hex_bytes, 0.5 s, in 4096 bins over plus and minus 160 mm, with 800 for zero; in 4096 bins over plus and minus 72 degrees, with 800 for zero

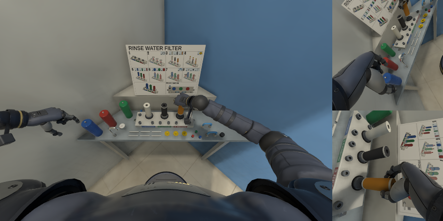R 102 568 440, 24 87 43, -86 -1 50, 33, tips 15 22 124, 23 71 125, 6 71 125, -10 42 56, -22 41 51. L -444 456 226, 0 100 0, -62 0 -78, 43, tips 15 -8 125, 15 -86 126, 6 -44 74, -10 -40 66, -21 -39 60. Base. Head 0 55. Camera 737, 0 82 57, 100 0 0

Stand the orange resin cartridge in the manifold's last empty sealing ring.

8868038E680C7F97FACD78008008008008008008008008008008008008008008008008008008008008008F8800800800800800800800800800800800800800800800800800800800800
